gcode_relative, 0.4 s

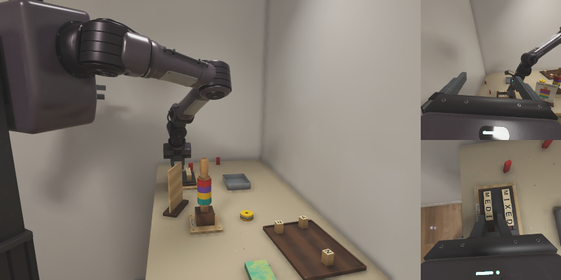R 585 -49 80, 40 27 -87, 56 -83 0, 29. L 451 218 399, 70 -71 -7, -70 -67 -24, 110. Base. Camera -397 -720 475, 86 45 -23, 46 -89 0

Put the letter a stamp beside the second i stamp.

T1 G91 G1 X-12.7 Y-50.8 Z37.1 A-1.8 B3.7 C-22.6 S28.8
T2 G91 G1 X-0.1 Y-0.3 Z0.1
